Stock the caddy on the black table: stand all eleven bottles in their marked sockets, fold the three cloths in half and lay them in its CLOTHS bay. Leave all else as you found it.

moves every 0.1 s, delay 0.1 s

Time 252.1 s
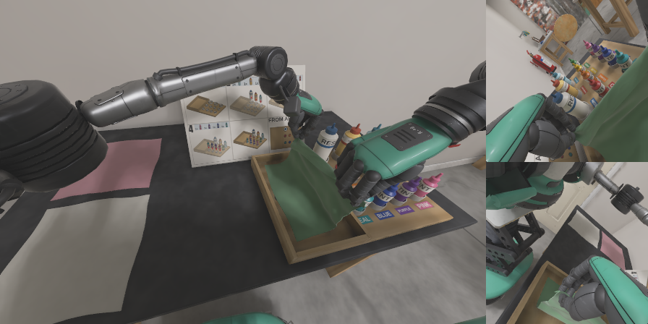C544 R554559288505600502402505480000t515541623i521555625m505554625r487550622l472552609e629534239 L543564343511597520403514483000t515460623i522447626m504448625r487453622l473451609e445529284 E491531

R512516503 L512517503501501493500e502510500
R503519500500500500500 L504520501
R494517498499500504500e501505495 L497515500502500502500m500504498
R488512497499500506500e501505496 L492509498503500506500i498511496
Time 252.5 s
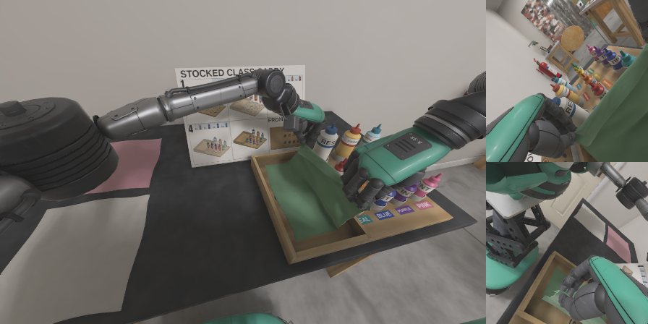C544 R559565290509600502403509480000t515541623i521555625m505554625r487550622l472552609e630535235 L548571344521596521404524484000t515460623i522447626m504448625r487453622l473451609e446533284 E491531

R482508496499501508500e501502498 L487506497502499508500
R478507495499501508500e500501499 L483504497502499509500t502485494e492493499
R478509495499501508500 L483505496503499510500m501504498
R481511496498501509500 L484508497503499510500
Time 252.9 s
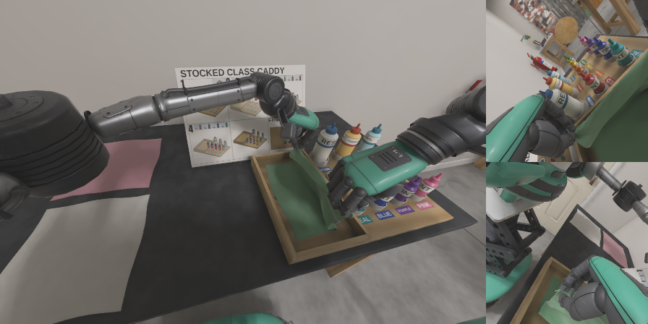C544 R551569288498600500402499480000t515541623i521555625m505554625r487550622l472552609e630536235 L543574343510596524402514484000t514460624i521447626m504448625r487453622l473451609e444531284 E491531

R483513497498501509500 L487508498502498510500
R485515496499501508500 L488510498502498511500
R485516496499501507500 L489510498503498511500
R486517497499502507500 L489511498502498510500
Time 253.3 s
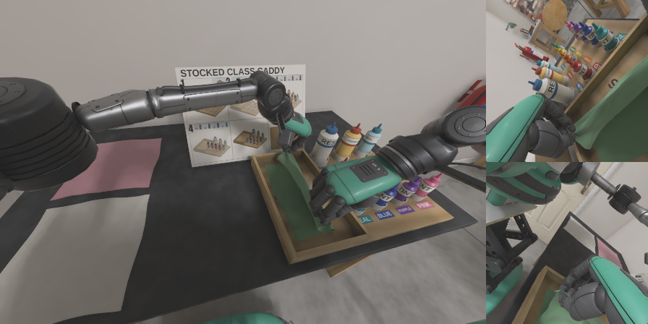C544 R543575286486599498403486482000t515541623i521555625m505554625r487550622l472552609e630536234 L536578342495596528402500482000t515460623i521447626m504448625r487453622l473451609e443527284 E491531

R487518497499501507500 L489510498502498510500
R488518497499501506500 L490509498502498510500
R492514498500501504500 L493506498502498508500
R495509498500501502500 L496503499502499505500
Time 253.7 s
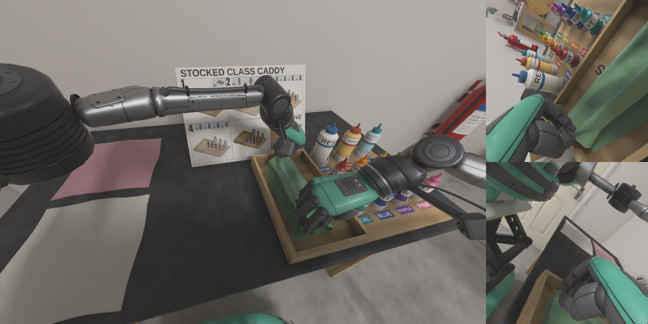C544 R537582285477597496404476484000t515541623i521555625m505554625r487551622l472552609e630536235 L531582341480593530403486479000t515460623i521447626m504448625r487453622l473451609e444524283 E491531

L498501499
R499501499 L499501500500500501500
L499500500
hold
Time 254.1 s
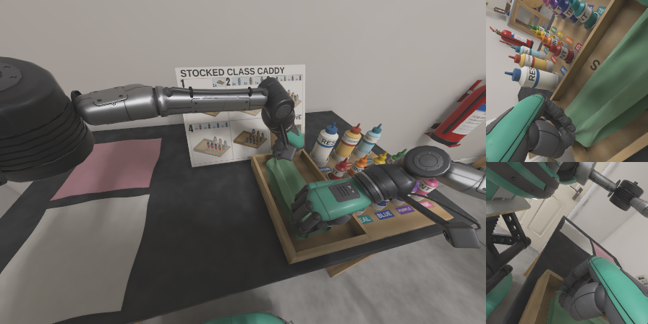C544 R536585285475597496404475485000t515541623i521555625m505554625r487551622l472552609e630536235 L530583341475591532404481478000t515460623i521447626m504448625r487453622l473451609e445523283 E491531

hold
hold
R500503501500499499500 L500501501501500499500
R501506502500499498500 L500503501502501498500
R501507503501499498500 L500504501502501498500
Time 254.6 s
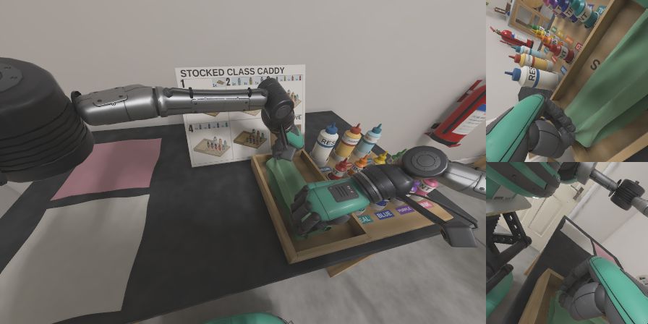C544 R536586285476597496404475484000t515541623i521555625m505554625r487551622l472552609e630536236 L530583341476591532404482478000t515460623i521447626m504448625r487453622l473451609e445524283 E491531

R501506503501499498500 L500503501502501499500
R501505501 L500502501502500499500
R500503500
L500500500
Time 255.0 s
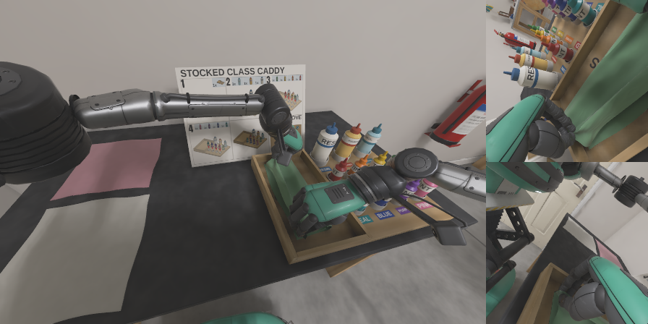C544 R536588286478597497404478483000t515541623i521555625m505554625r487551622l472552609e629536238 L530585341478591535404485478000t515460623i521447626m504448625r487453622l473451609e443524283 E491531

R500500499 L500500500
hold
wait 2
Rt501507497i499496498m500500499r500503500l500504501 Lt502492496i500506497m500500499r500495500l499496500
Rt500496500i500504499m499506500r500510500l499510501 Lt501503499i500495499m500492500r500491500l499490501
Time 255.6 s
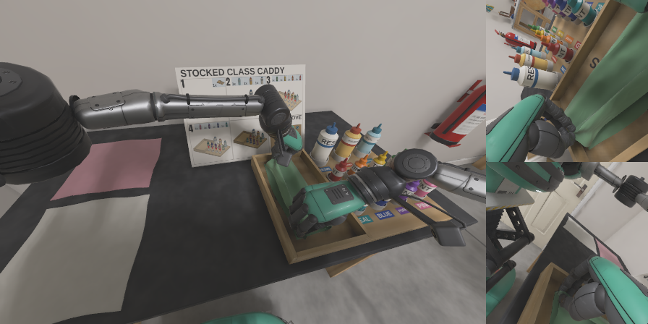C544 R536589286478597497404478483000t515541623i521555625m505554625r487551622l472552609e629536238 L530585341478591535404485478000t515460623i521447626m504448625r487453622l473451609e443524283 E491531

Rt500488501i500510500m499510500r500514500l500512500 Lt500511501i500487501m500489500r499484500l499484500
Rt500487502i500510501m500509501r501511500l499511500 Lt500513502i500488500m500489501r501489500l500488500
Ri500507501l501506499 Lt500509502r501492500l501494499
Rm500502500r500502500l501504500 Lr501495500l501496500
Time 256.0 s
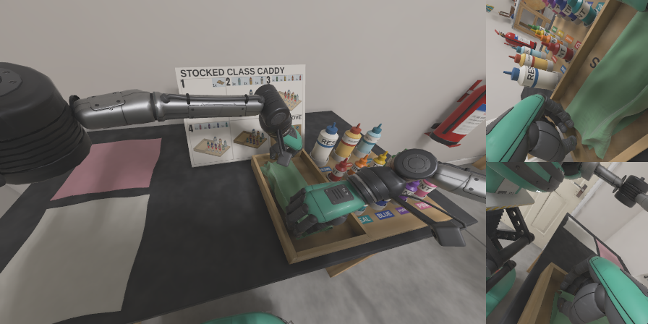C544 R536589286478597497404478483017t515531624i521563625m504563625r487564622l472564610e629536238 L530585341478591535404485478017t515469624i521436626m504437625r487439621l471436610e443524283 E491531

Rt500499500
Rl500501500
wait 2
R500499500
R500498500500500499500 L500498499
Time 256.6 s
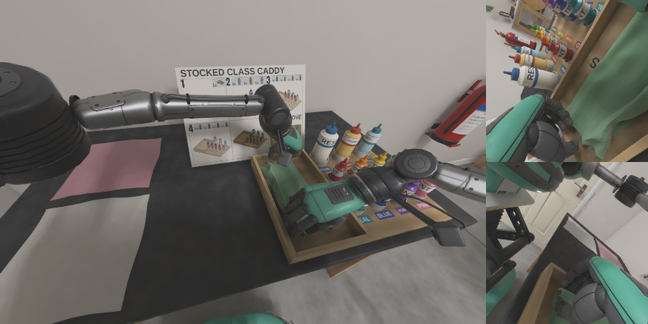C544 R536589286478597497404478483022t515528624i521566626m504565625r487566622l472568609e629536238 L530585341478591535404485478023t515472625i521434625m504435626r488434622l472433610e443524283 E491531

R500496500 L500496499499500499500
R500494500500500499500 L500494499498501499500
R500490500500500498500 L500491499496501498500
R500486501501500496500 L500488499495500497500
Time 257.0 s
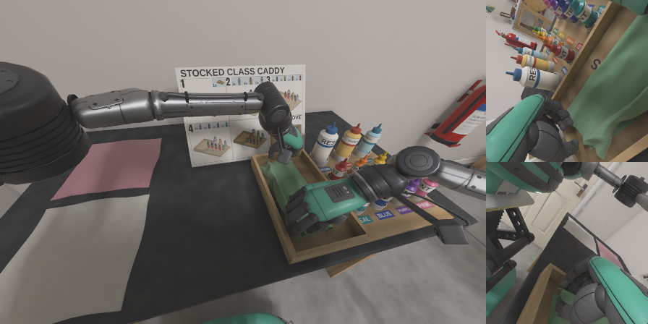C544 R536587286479598497404479483022t515528624i521566626m504565625r487566622l472568609e629536238 L530583341479592534403485479023t515472625i521434625m504434626r488434622l472433610e443524283 E491531

R501483501501500496500 L499486499495500496500e496497499
R501482501500499496500 L499486498495500496500e497495499
R500485501500499497500 L500487498495500497500e500498500
R500489501500500497500 L500490498496500498500
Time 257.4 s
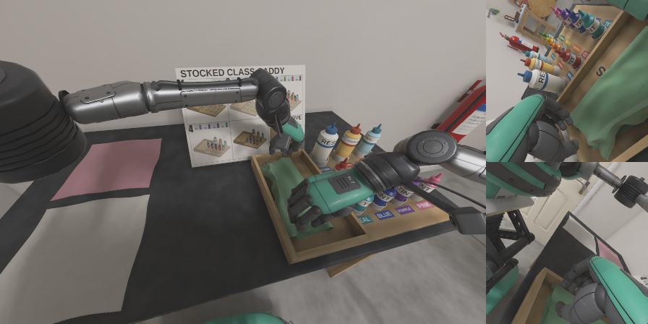C544 R537581286485599498403484482022t515528624i521566626m504565625r487566622l472568609e629535239 L530578340484595527403489480023t515472625i521434625m504434626r488434622l472433610e441524283 E491531

R501494500 L500495499
hold
hold
R501503503501499499500 L501504496496500498500
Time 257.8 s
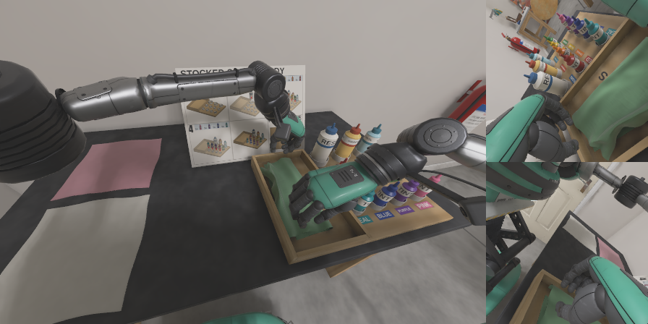C544 R537578287487599498402487482022t515528624i521566626m504565625r487566622l472568609e629535240 L530576340486596524402490481023t515472625i521434625m504434626r488434622l472433610e441524283 E491531

R502508507501498497500 L502510493493499495500
R503512510501498496500 L503515490490498494500
R503514511501497495500 L504518487489497493500
R504515512501497495500 L504519486488497492500
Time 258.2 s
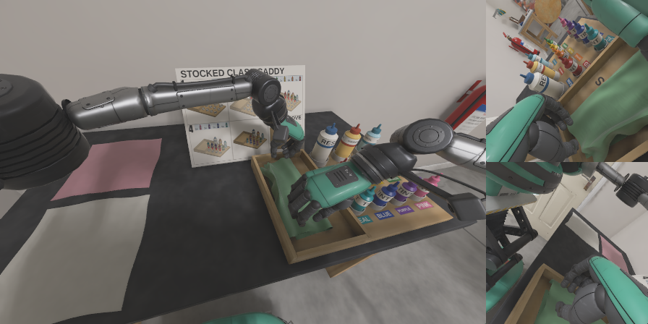C544 R538581289491600499403491480022t515528624i521566626m504565625r487566622l472568609e628535243 L531580337491598515402494480023t515472625i521434625m504434626r488434622l472433610e440528284 E491531

R504515511501497495500 L504518487488497492500
R503514507 L502517491492498495500
R501512502 L501515496
R500509500501500500500 L500512499
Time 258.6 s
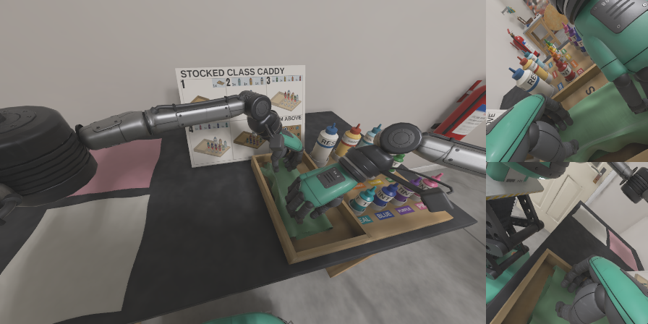C544 R540588294497600499403497476022t515528624i521566626m504565625r487566622l472568609e627535249 L533588331501600499403500477023t515472625i521434625m504434626r488434622l472433610e438536284 E491531

R500507499 L500509500e501501500
R500505499 L500506500
R500503500 L500504500
hold
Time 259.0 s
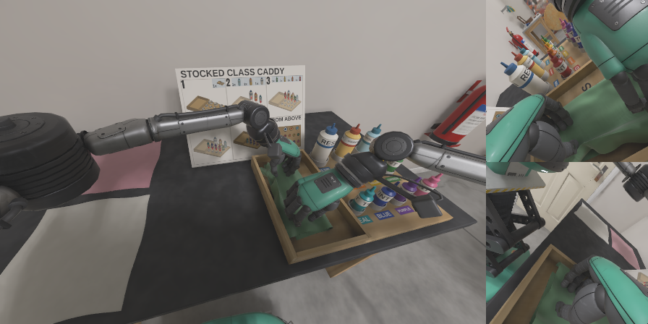C544 R540591294497600500403497476022t515528624i521566626m504565625r487566622l472568609e627535249 L533592331501600499403500476023t515472625i521434625m504434626r488434622l472433610e438537284 E491531

hold
R500500499 Li500501500
hold
hold
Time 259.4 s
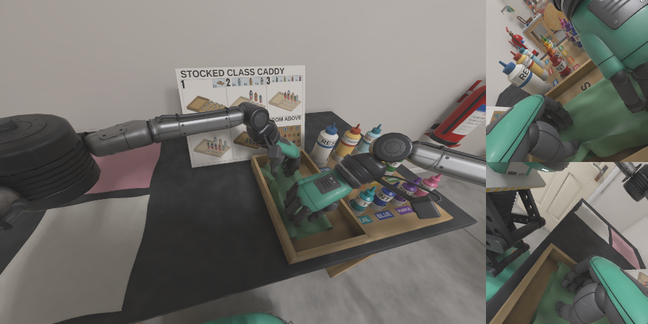C544 R540592294497600500403497476022t515528624i521566626m504565625r487566622l472568609e627535249 L533593331501600499403500477023t515472625i521435625m504434626r488434622l472433610e438537284 E491531

R500500500 L500500500
L500501500
R502500500 L502501500
R505500501 L505500501
R507500502 L508500501t500499499
R509500502 L509500502
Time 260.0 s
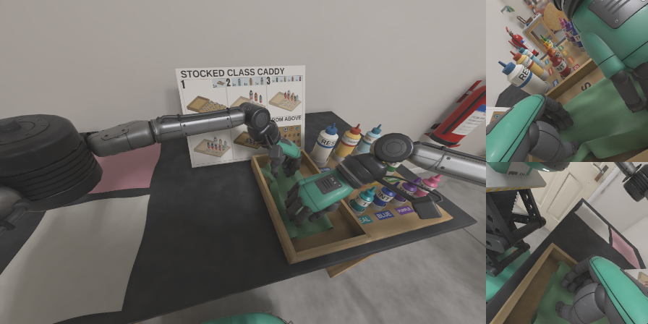C544 R541592294497600500403497476022t515528624i521566626m504565625r487566622l472568609e627536248 L534593331501600499403500477023t515472625i521435625m504434626r488434622l472433610e440538284 E491531

R509500502 L509500502
R509500502 L509500502
R508500501i500499500 L508500502
R507500501 L507500501
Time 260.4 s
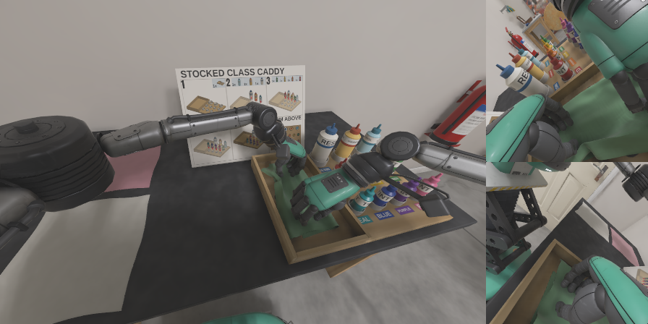C544 R544592295497600500403497476022t515528624i521566626m504565625r487566622l472568609e628536246 L538593332501600499403500477022t515472624i521435625m504435625r488434622l472433610e444538284 E491531

R506500501 L505500501
R504500501 L504500501
hold
hold
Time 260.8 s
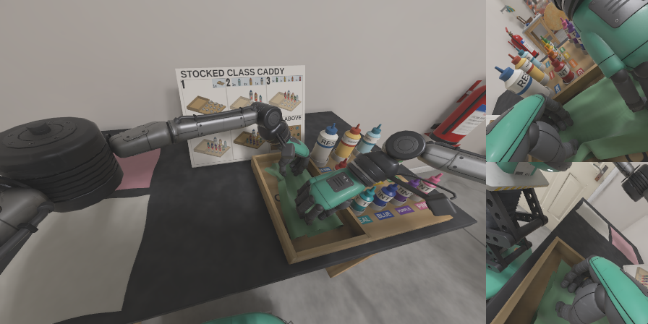C544 R547592296497600500403497476022t515528624i521565626m504565625r487566622l472568609e628536245 L540593333501600499403500477022t515472624i521435625m504435625r488434622l472433610e446539284 E491531

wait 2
Rt500500501i500500499
Lm499500499
L499501500
hold
Ri500500501 L500500500m501499500r500502500l500501500
